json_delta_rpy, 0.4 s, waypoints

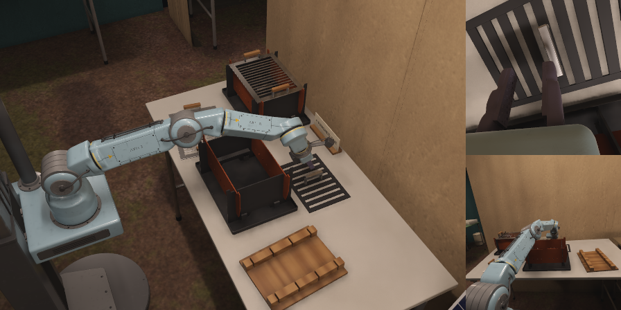R 834 -197 84, 41 -6 -91, -15 -99 0, 30. Base. Camera 161 -1140 1300, 27 65 -72, 91 -40 -2

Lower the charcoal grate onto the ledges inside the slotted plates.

{"arm": {"position": {"x": -0.4, "y": -19.0, "z": -0.4}, "rotation": {"roll": -0.4, "pitch": -1.1, "yaw": -2.9}}}
